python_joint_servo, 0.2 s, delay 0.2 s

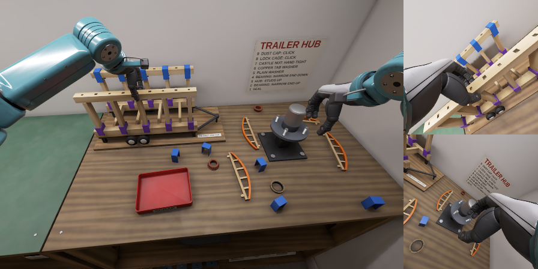R joints 53 47 -27 117 47 -99 38, 502 -281 241, 0 0 -100, 100 0 0, 50, tips 15 14 124, 21 79 126, 4 79 125. L joints 82 37 -65 84 49 -81 49, 627 240 231, 1 0 -100, -99 -14 -1, 24, tips 15 -25 124, 22 -64 126, 3 -64 125. Torso joints 362. Base. Head 3 46. Camera 131 4 560, 70 4 -72, 5 -100 0
right.servo_j([0.925, 0.817, -0.480, 2.043, 0.818, -1.737, 0.671])
right.gripper.move(0.050)
right.move_thumb(0.015, 0.014, 0.124)
right.move_index(0.021, 0.079, 0.126)
right.move_middle(0.004, 0.079, 0.125)
left.servo_j([1.437, 0.653, -1.143, 1.465, 0.862, -1.409, 0.862])
left.gripper.move(0.024)
left.move_thumb(0.015, -0.025, 0.124)
left.move_index(0.022, -0.064, 0.126)
left.move_middle(0.003, -0.064, 0.125)
torso.move(0.362)
base.move(0.000, 0.000, 0.000)
head.move(0.051, 0.800)

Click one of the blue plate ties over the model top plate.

right.move_middle(0.005, 0.079, 0.125)
left.servo_j([1.485, 0.643, -1.120, 1.452, 0.890, -1.459, 0.837])
left.gripper.move(0.044)
left.move_thumb(0.015, -0.016, 0.124)
left.move_index(0.022, -0.076, 0.126)
left.move_middle(0.004, -0.076, 0.125)
